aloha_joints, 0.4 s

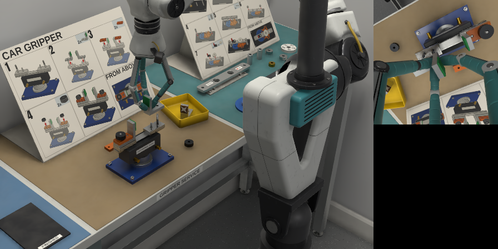R joints 148 11 -115 121 134 -60 51, 408 58 165, 0 -1 -100, 82 57 0, 4, tips 0 -7 198, 11 6 199, -5 1 199. Torso joints 287. Camera -555 968 976, 56 -62 -55, -73 -69 2
[2.576, 0.196, -2.010, 2.120, 2.338, -1.047, 0.889, 0.02, 0.000, -0.007, 0.198, 0.011, 0.006, 0.199, -0.005, 0.001, 0.199, 0.287]

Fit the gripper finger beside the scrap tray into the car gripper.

[2.563, 0.193, -2.018, 2.135, 2.322, -1.018, 0.929, 0.00, 0.000, 0.000, 0.196, -0.003, -0.001, 0.194, 0.007, -0.002, 0.194, 0.287]
